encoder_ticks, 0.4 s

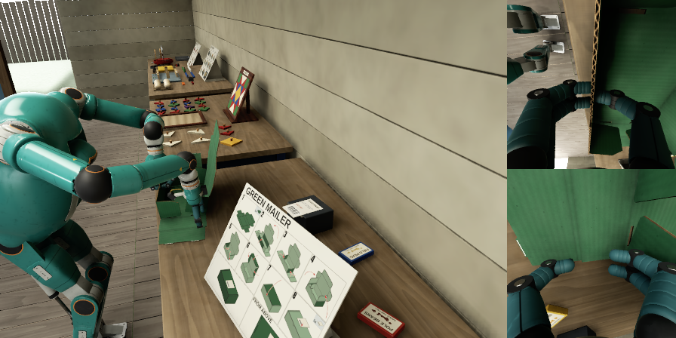R joints 82 59 -68 92 82 -71 -41, 552 -189 808, 11 15 -98, -2 99 15, 45, tips 0 -31 130, 12 31 131, -12 30 131. L joints 76 39 -58 114 70 -92 -96, 398 22 826, 0 -16 -99, 100 0 0, 0, tips 0 10 129, 12 -5 130, -12 -5 130. Torso joints 436. Base. Camera 624 -1299 1500, 10 90 -42, 99 -12 -3
2984,2722,1270,3092,2984,1242,1585,45,0,-31,130,12,31,131,-12,30,131,2911,2492,1390,3343,2848,1001,959,0,0,10,129,12,-5,130,-12,-5,130,436,0,0,2048

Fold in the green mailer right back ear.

3010,2626,1254,3060,2904,1246,1661,45,0,-31,130,12,31,131,-12,30,131,2908,2492,1388,3338,2848,1002,956,0,0,-6,118,12,8,121,-12,7,124,436,0,0,2048
